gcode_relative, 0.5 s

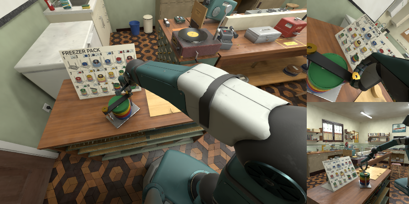R 257 513 972, 0 0 -100, 39 92 0, 22, tips 15 27 124, 21 64 126, 4 64 125. Base. Head 30 56. Camera 2 208 1421, 49 28 -83, 49 -87 0

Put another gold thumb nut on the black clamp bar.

G91 G1 X-0.2 Y-0.2 Z-0.7 A0.0 B0.0 C0.0 S38.5
M100 (thumb) -1.8 -22.1 4.0
M100 (index) 0.7 20.9 2.4
M100 (middle) -0.5 13.7 1.6
